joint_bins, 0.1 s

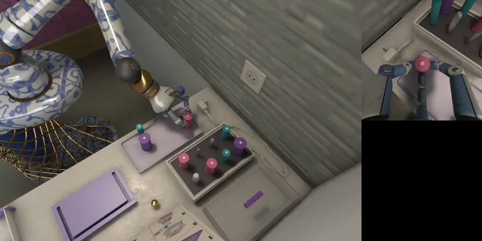R joints -31 62 -69 115 120 44 37, 607 -205 59, 62 -25 -74, -67 -66 -34, 25, tips 0 -22 146, 19 13 145, -15 9 144. Torso joints 447. Base. Camera 543 -632 749, 6 52 -85, 99 -13 0

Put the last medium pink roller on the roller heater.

128 123 123 125 116 128 135 19 128 128 128 128 128 128 128 128 128 129 128 128 128
